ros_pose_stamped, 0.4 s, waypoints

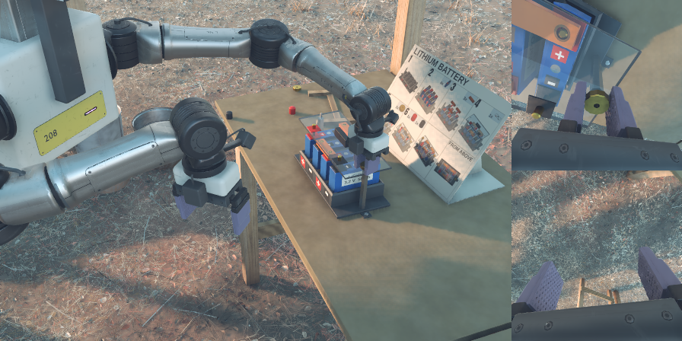R 597 -154 1218, 5 6 -100, 100 6 5, 94. L 653 406 994, 2 3 -100, 90 -43 0, 27. Base. Camera 1061 -744 1843, -44 68 -58, 85 52 -3
right_pose: {position: {x: 0.5971, y: -0.1543, z: 1.2184}, orientation: {x: -0.685, y: -0.728, z: -0.038, w: 0.002}}
right_gripper: {position: 0.0940}
left_pose: {position: {x: 0.6528, y: 0.4056, z: 0.9944}, orientation: {x: -0.844, y: -0.535, z: -0.014, w: 0.008}}
left_gripper: {position: 0.0270}
base: {forward: 0.0000, left: 0.0000, turn_left: 0.000}

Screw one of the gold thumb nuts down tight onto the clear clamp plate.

right_pose: {position: {x: 0.5971, y: -0.1545, z: 1.2182}, orientation: {x: -0.685, y: -0.728, z: -0.038, w: 0.002}}
left_pose: {position: {x: 0.6524, y: 0.4051, z: 0.9952}, orientation: {x: -0.996, y: -0.091, z: -0.017, w: 0.001}}
left_gripper: {position: 0.0000}
base: {forward: 0.0003, left: -0.0002, turn_left: 0.000}
